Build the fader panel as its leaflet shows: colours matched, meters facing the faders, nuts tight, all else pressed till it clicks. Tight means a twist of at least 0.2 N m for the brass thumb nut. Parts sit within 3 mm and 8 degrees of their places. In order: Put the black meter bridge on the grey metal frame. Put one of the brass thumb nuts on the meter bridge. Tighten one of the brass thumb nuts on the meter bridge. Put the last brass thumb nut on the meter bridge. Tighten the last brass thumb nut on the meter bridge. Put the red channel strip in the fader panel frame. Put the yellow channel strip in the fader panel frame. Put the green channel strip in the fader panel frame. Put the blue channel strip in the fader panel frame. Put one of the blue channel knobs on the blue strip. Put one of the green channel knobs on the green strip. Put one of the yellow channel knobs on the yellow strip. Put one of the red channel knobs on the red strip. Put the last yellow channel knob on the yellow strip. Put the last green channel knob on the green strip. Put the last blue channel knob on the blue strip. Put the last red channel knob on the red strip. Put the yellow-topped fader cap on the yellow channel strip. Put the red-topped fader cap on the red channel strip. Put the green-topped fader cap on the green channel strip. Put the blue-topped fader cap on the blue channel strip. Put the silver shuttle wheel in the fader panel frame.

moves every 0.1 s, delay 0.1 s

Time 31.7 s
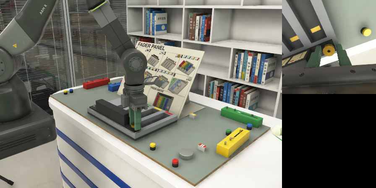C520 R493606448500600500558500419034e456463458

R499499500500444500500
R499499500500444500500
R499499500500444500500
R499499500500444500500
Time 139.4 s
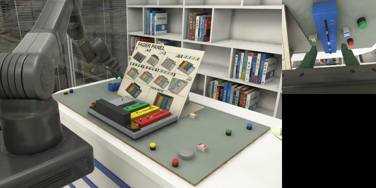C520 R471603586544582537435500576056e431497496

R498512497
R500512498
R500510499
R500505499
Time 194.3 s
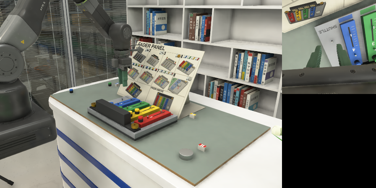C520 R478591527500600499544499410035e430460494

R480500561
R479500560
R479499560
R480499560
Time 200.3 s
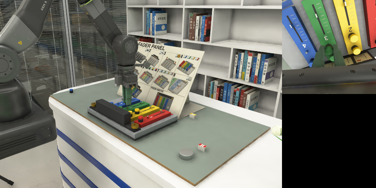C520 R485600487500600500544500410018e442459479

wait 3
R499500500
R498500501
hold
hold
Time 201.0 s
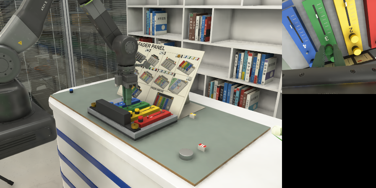C520 R485600487500600500544500410018e442459479

hold
R499500499
R499502498
R499504498
R499504499
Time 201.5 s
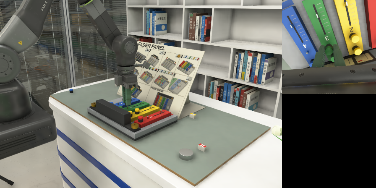C520 R485600487500600500544500410018e442460479

R499505500
R499505500
R500505500
R499505500
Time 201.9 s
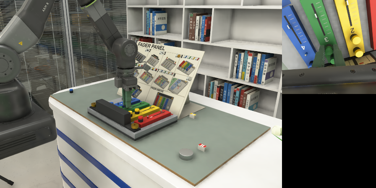C520 R485603487500600500544500410018e444461481

R499505499
R499504499
R499503499
hold
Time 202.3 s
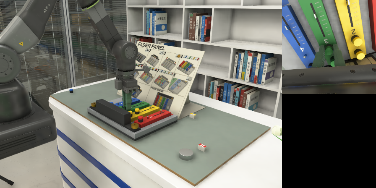C520 R485605487500600500544500410018e445462481

hold
R499501500
R499500500500500500515
R499500500500500500508
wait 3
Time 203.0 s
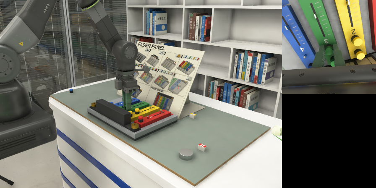C520 R485605487500600500544500410018e445462481

hold
R499498499
R499491499
R498483501
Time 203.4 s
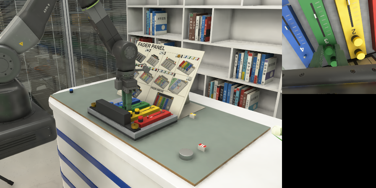C520 R484604487500600500544500410026e445462481

R492475508
R483472517500498500500
R470483530500497500500
R459498541500496500508
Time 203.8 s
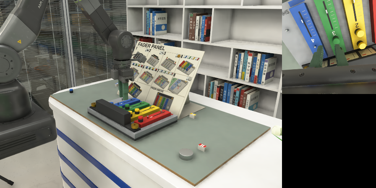C520 R477594494500600500546500411026e433455481

R455505546500496500500
R455505547500496500500
R455505546500496501500
R455506546500496501500
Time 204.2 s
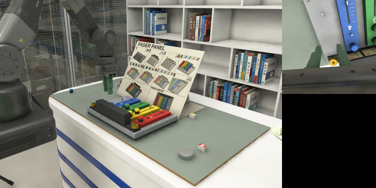C520 R461596512501600499551499414034e425455490

R455506546501495501500
R455505547501495500500
R455505547501496500500
R455505546501496501500
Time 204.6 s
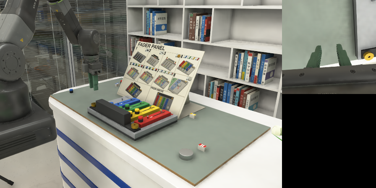C520 R439598535501600499557499418034e409458504

R455505546501496501500
R455505546501496501500
R455506546500495501500
R456506546500495500500
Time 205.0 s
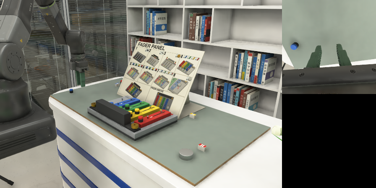C520 R422600553500600499561499421034e400461511

R460509542501496500500
R466513535501497501500
R480515521
R492515508
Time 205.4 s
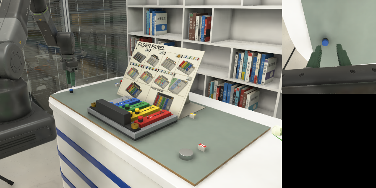C520 R406605570500600499565499424034e389469520

R499509501
R500503499
hold
hold
hold
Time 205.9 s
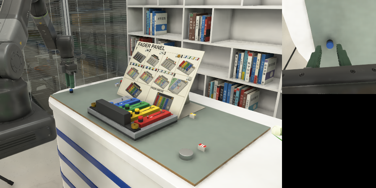C520 R405609571500600500565500424034e388472524

hold
R501499498
hold
R501499498
hold
R500499499
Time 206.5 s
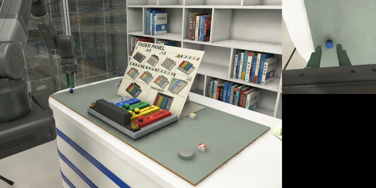C520 R405609570500600500565500424034e388472523

R500500499
R500506499
R500512499500499499500
R500514499
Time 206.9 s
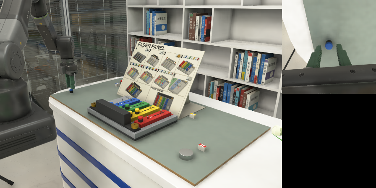C520 R405611570500600500566500424034e388473524

R500513499
R500507499
R500502499501500500466
hold
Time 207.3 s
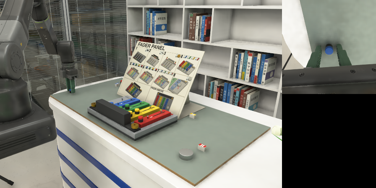C520 R405615570501600500566499425034e388476527

hold
hold
hold
hold
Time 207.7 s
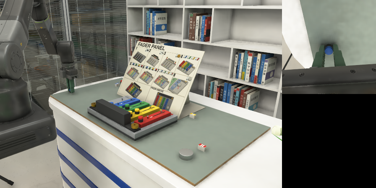C520 R405615570501600500566500425018e388476527

R500498499
R500491499
R501483497
R509475490
R519470481
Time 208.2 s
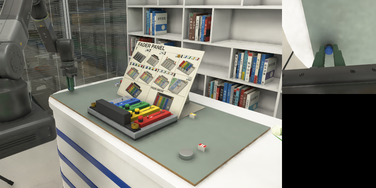C520 R406611569501600500566500425018e389471523

R531477467
R539486458
R543491455
R544492454499500500500
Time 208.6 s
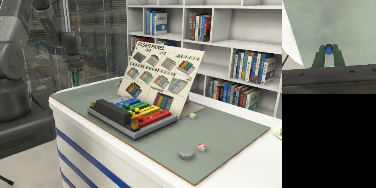C520 R418603557500600501566500425018e396464515

R544492453
R544492454
R544492454
R544492454
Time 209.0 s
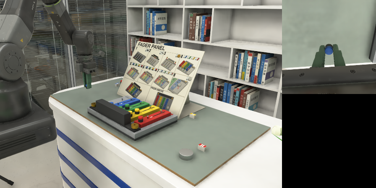C520 R437599538500600500566500425018e408459505

R544492454
R544492453
R544492453
R544493455
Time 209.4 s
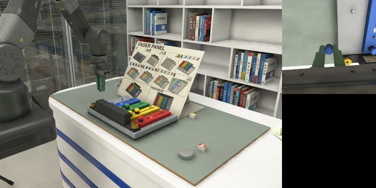C520 R456596518500600500566501425018e420455494

R540498460
R533505466
R519512480
R507515493
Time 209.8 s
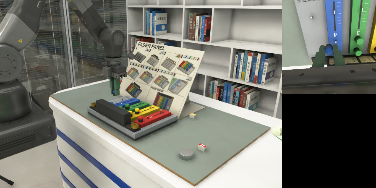C520 R474596499500600500566500425018e433457485

R501510500
R499503500
hold
hold
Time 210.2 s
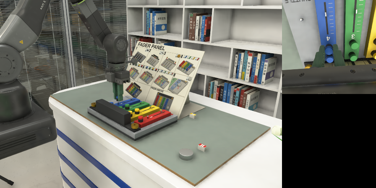C520 R475600499500600500566500425018e435458486

hold
hold
R499500500
hold
hold
R499499500
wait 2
R499500499
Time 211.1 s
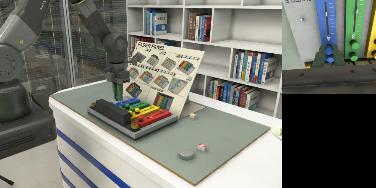C520 R475600499500600500566500425018e435458486

R498502499
R498503498
R499504499
R499505499
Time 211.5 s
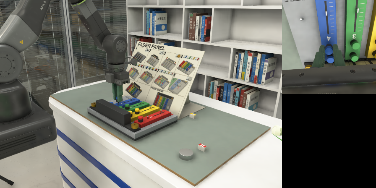C520 R474601499500600500566500425018e436459487

R499506499
R499505499
R500505500
R499505500
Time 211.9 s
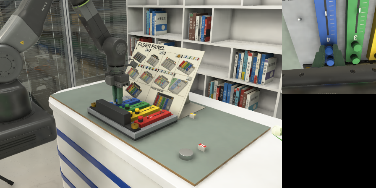C520 R474603499500600500566500425018e437460488

R499505499
hold
hold
R499502500500501500500
R499500500500501500514
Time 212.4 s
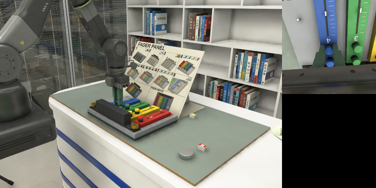C520 R474604499500600500566500425018e438461489

R499500500500500500508
hold
hold
hold
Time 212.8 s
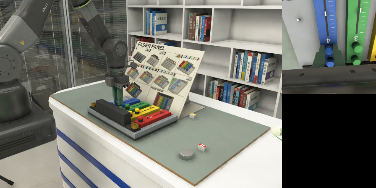C520 R474604499500600500566500425018e438461489

hold
R499498499
R499492499
R499484501
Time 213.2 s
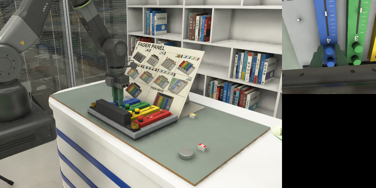C520 R474604499500600500566500425026e438461489

R499475510
R499472523
R498483541
R496498556500500500508
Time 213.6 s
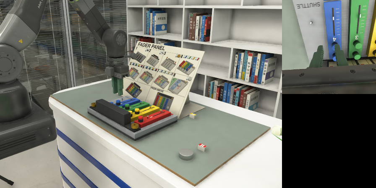C520 R474594509500600500566500425026e430456488

R491505562
R487506562
R483506561
R481506560
